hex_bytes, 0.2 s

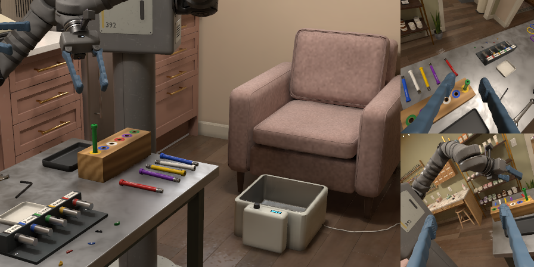R -529 359 1916, 99 7 -15, -16 32 -93, 124. L -275 430 1651, 31 66 -69, -91 -1 -42, 48. Camera 668, 0 32 95, 100 -1 0

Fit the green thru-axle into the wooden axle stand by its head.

8008008008008008000008077FE7F48008008009C6
